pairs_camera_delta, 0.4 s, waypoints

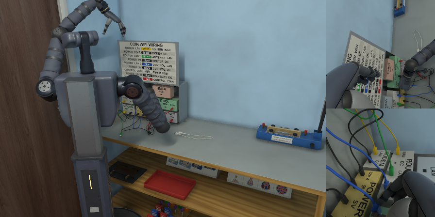R -117 -23 2074, 37 44 82, -87 -15 47, 2, tips 15 35 124, 16 59 125, 7 45 63, -10 43 56, -22 42 51. L -307 -467 1713, -13 87 48, -98 -5 -18, 96, tips 15 12 123, 21 -106 124, 4 -106 125, -13 -107 122, -28 -104 102. Base. Camera 1599, -3 -94 -35

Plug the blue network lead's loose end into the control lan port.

R: position x=+2 y=+2 z=+3 grip=-2 thumb thumb_x=+2 thumb_y=+12 thumb_z=-4 index index_x=+1 index_y=-11 index_z=-4 ring ring_x=+0 ring_y=-1 ring_z=+0 little little_x=+0 little_y=+0 little_z=+0 | L: position x=+0 y=+0 z=+0 thumb thumb_x=+0 thumb_y=+0 thumb_z=+0 index index_x=+0 index_y=+0 index_z=+0 middle middle_x=+0 middle_y=+0 middle_z=+0 | base forward=+0 left=+0 turn_left=+0.0
